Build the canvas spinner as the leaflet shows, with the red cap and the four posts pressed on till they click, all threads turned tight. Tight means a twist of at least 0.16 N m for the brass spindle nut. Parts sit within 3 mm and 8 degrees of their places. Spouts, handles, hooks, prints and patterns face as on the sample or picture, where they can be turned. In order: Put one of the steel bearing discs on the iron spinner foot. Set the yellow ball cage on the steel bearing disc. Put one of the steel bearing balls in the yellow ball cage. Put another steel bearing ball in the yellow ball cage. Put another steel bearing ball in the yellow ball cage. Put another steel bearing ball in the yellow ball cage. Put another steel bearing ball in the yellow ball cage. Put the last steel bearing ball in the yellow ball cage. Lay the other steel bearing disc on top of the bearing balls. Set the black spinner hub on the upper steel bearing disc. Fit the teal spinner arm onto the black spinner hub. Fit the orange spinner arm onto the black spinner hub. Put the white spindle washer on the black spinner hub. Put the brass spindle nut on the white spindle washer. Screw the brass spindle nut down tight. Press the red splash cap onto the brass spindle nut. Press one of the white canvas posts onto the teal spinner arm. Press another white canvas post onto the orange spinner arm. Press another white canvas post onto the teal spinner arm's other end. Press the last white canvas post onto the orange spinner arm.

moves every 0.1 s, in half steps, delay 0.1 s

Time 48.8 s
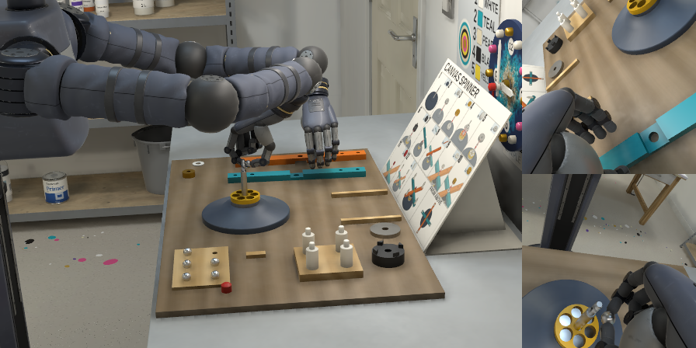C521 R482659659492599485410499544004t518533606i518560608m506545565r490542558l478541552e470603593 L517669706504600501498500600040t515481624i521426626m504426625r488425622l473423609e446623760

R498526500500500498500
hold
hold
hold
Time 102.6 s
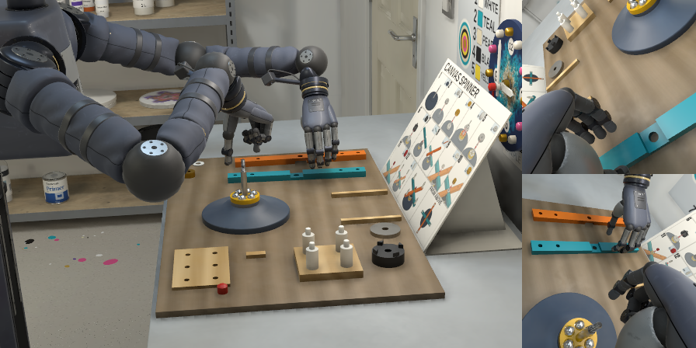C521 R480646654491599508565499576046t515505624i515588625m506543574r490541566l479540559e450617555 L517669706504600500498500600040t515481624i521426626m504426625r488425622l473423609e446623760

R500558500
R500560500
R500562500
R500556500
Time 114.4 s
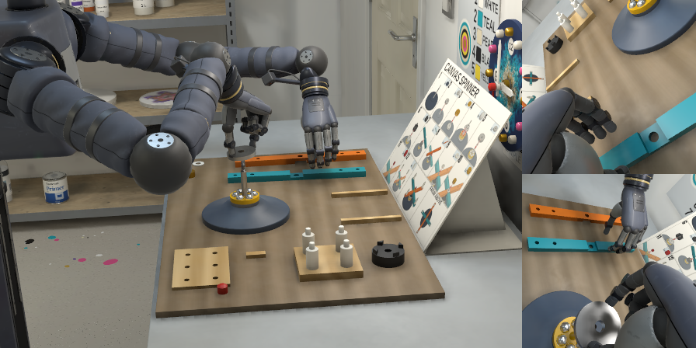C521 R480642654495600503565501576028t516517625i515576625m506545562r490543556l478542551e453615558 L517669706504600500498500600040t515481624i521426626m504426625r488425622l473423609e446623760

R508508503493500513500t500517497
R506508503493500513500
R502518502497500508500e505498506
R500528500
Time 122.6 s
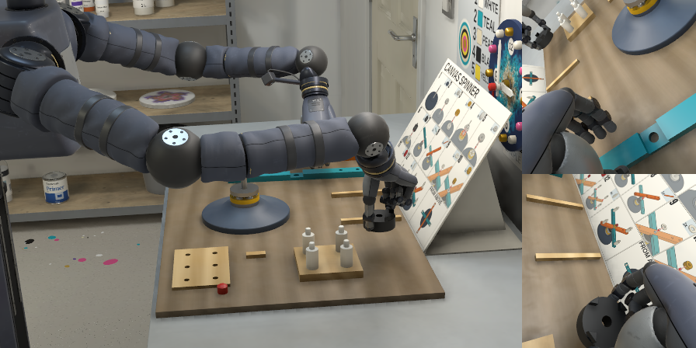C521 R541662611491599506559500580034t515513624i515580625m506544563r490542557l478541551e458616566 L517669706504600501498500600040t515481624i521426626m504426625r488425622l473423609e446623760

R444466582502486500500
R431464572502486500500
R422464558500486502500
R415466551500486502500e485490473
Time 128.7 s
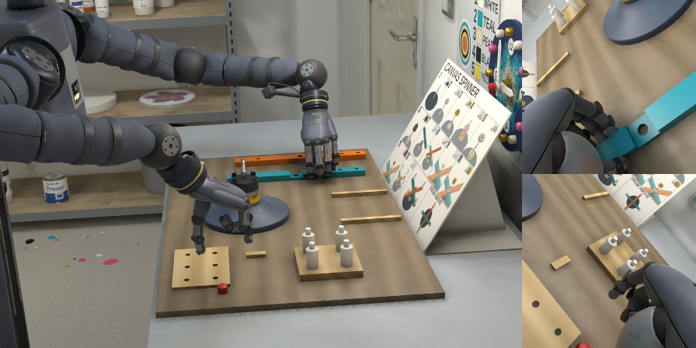C521 R473660578500600501593500538047t515504624i515589626m506544574r490540566l478539559e390586524 L517676706504600500498500600021t517471624i523435625m504436625r488436621l472439609e446626759

R499544486
R500524498
R500508502
hold
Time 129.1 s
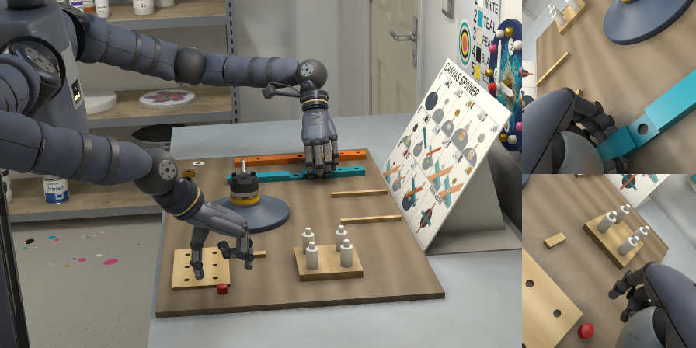C521 R473668574500600501594499534047t515504624i515589626m506544574r490540566l478539559e390586524 L517676706504600500498500600021t517471624i523435625m504436625r488436621l472439609e446626759

hold
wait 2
Rt500508500i500493500 L500496500
Rt500512500i500489500 L500490500
R500500500t500511500i500489500 L500478500
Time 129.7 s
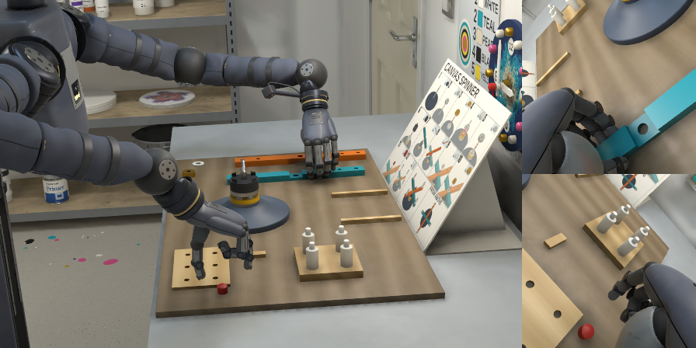C521 R473668574501600501594499534041t515508624i515585626m506544574r490540566l478539559e390587524 L517676706504600501498499600021t518471624i523435625m504436625r488436621l472439609e446626759

Rt500510500i500489500 L500466500
Rt500509500i500495500 L498454498
Ri500494500 L496442496t502451471i497530486
Rt501510498i502485497m500500499r500500499 L487440493500496500500
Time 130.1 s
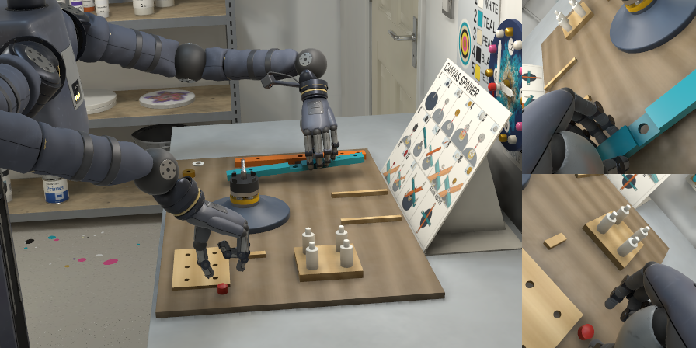C521 R473668574501600501594499534023t515521624i515574626m506544574r490540566l478539559e390587524 L517668706505600501498500600021t518471624i523435625m504436625r488437621l472439609e446624760

Rt500501500i500497500m499500500r500500501 L479446488500490502500e491480525
Rt500499500 L470454485498478502500e481484534
Ri499506501m500500501r500500501 L464464482498468502500
L460474480498464502500
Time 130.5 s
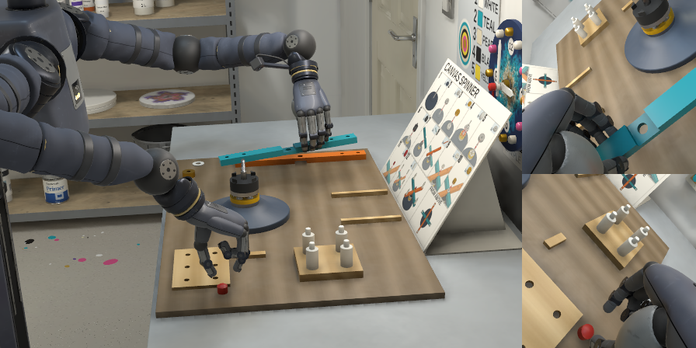C521 R473668574500600501594499534017t515524624i516569626m506544574r490540566l478539559e390587524 L512658703504600501486500599021t518471624i521435625m504436625r488437621l472439609e444620766

L458476478496462502500
L457476476496462502500
L457476476498462504500
L458478478498462504500
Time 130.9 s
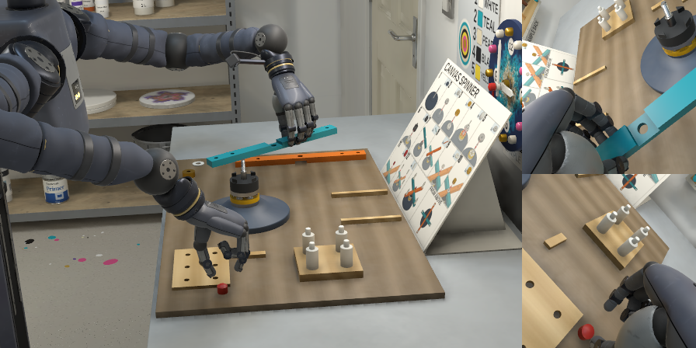C521 R473668574500600501594499534018t515523624i515570625m506544575r490540567l478539559e390587524 L503653698503600500459501591021t518471624i521435625m504436625r488438621l472439609e437620773

L458476478496462502500t501451471m501517492r501506498
L458478478496462502500
L458478478498462504500
L460476478498462504500
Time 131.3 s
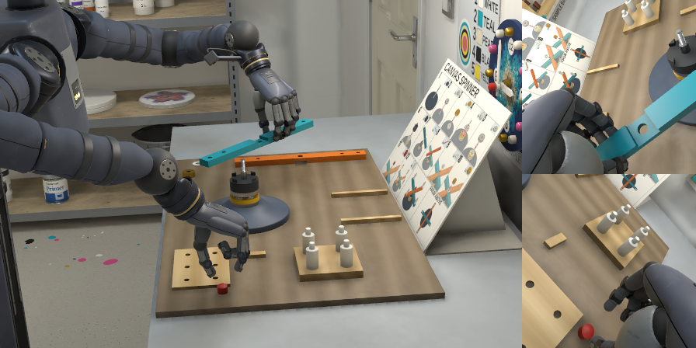C521 R473668574500600501594499534018t515523624i515570625m506544575r490540567l478539559e390587524 L494648694502600499435502576021t517471624i521435625m504436625r488437621l472439609e434619777

L459476476498462502500
L457476476498462502500
L459476476498462502500
L463476474498462502500
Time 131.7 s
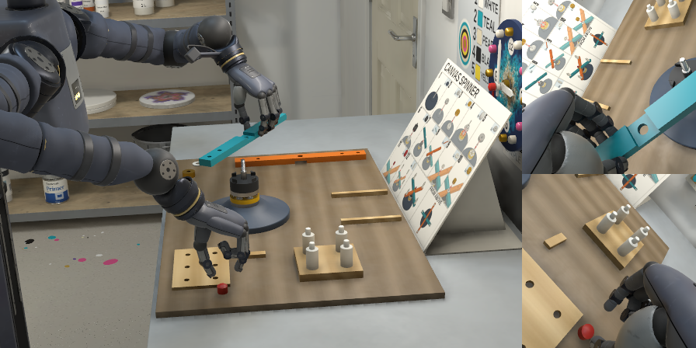C521 R473668574500600501594499534018t515523624i515570625m506544575r490540567l478539559e390587524 L485644689501600499416501554021t517471624i521435625m504436625r488437621l472439609e436619776

L466476467496462502500
L476476460496462502500
L483478455498462502500
L491480453498464502500t501451472e555480428
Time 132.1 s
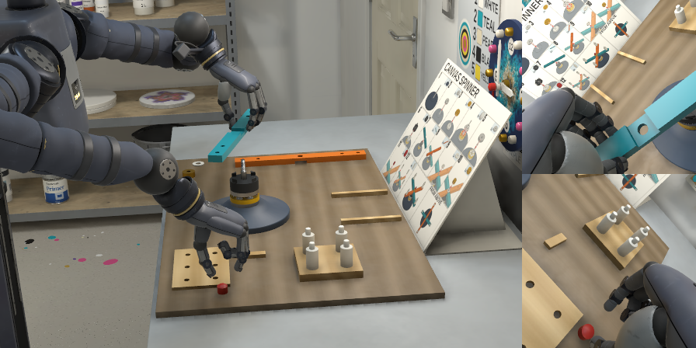C521 R473668574501600500594499534018t515523624i515570625m506544575r490540567l478539559e390587524 L478639681500600497404501528021t517471624i521435625m504436625r488437621l472439609e443619767

L499482450498464504500e555458432
L503484451498462502500e551444432
L503488451498464502500e544444435
L501502456498476500500e531454447
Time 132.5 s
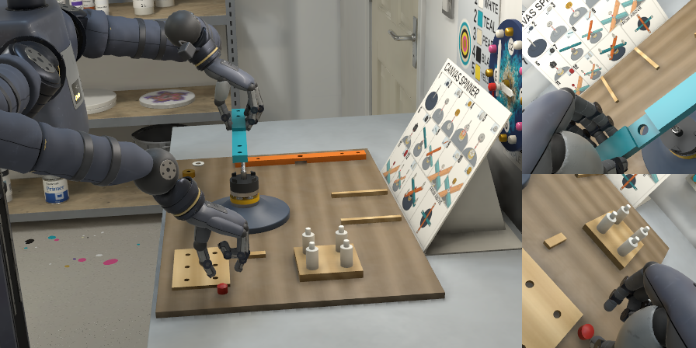C521 R473668574500600501594499534018t515523624i515570625m506544575r490540567l478539559e390587524 L478636671500600497400500500021t517471624i521435625m504436625r488437621l472439609e455612752

L500518464498490500500e517470468
L500522480e507484485
L501520494e502488496
L500512502
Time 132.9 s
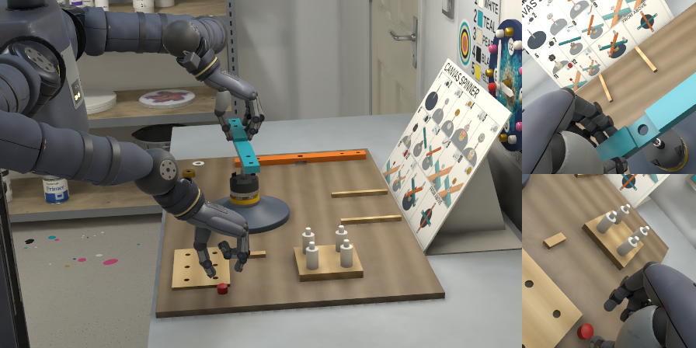C521 R473668574501600501594499534018t515523624i515570625m506544575r490540567l478539559e390587524 L478639664499600496400499493021t517471624i521435625m504436625r488437621l472439609e460604744

hold
hold
hold
L500506500500506500500
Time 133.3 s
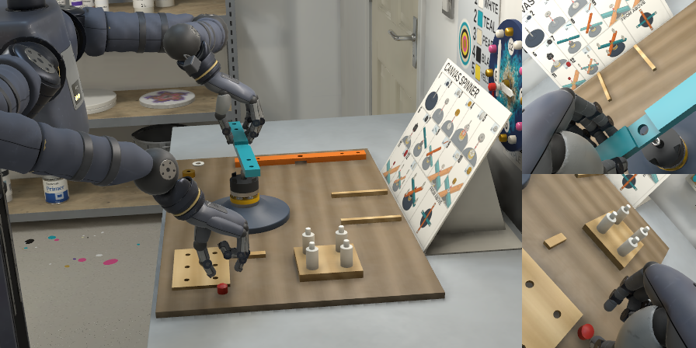C521 R473668574501600501594499534018t515523624i515570625m506544575r490540567l478539559e390587524 L478641664499600496400499493021t516471624i521435625m504436625r488437621l472439609e460604744

L502516502502510500500
L502522502502510500500t500451472r501506499
L502524502500508500500
L500530502
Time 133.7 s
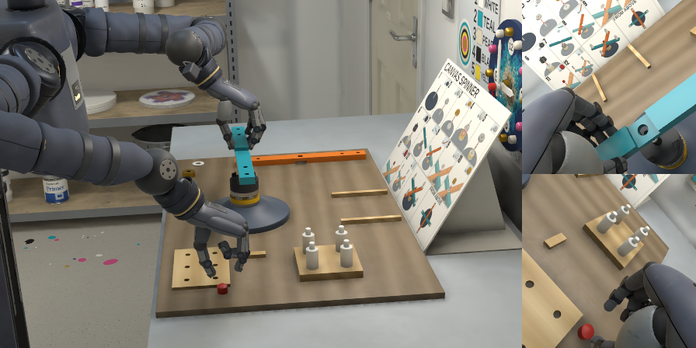C521 R473668574501600501594499534018t515523624i515570625m506544575r490540567l478539559e390587524 L479644664499600498400499499021t516471624i521435625m504436625r488436622l472439609e459605745

L500534502t502452472r500508497
L500530500500500498500
L498524500
L498518498
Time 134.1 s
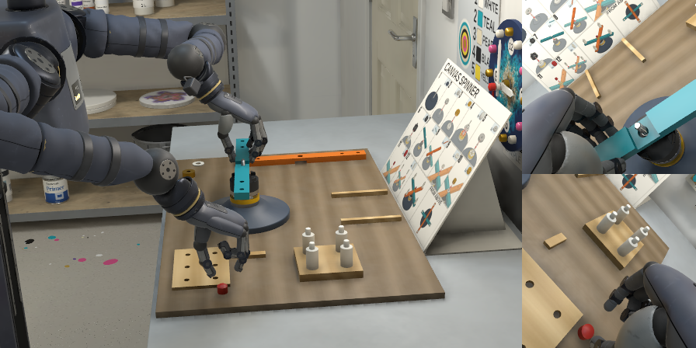C521 R473668574501600501594499534018t515523624i515570625m506544575r490540567l478539559e390587524 L479651664500600498400500500021t514471624i521435625m504435625r488435622l472439609e458609746

L498516500
L498512500
hold
hold
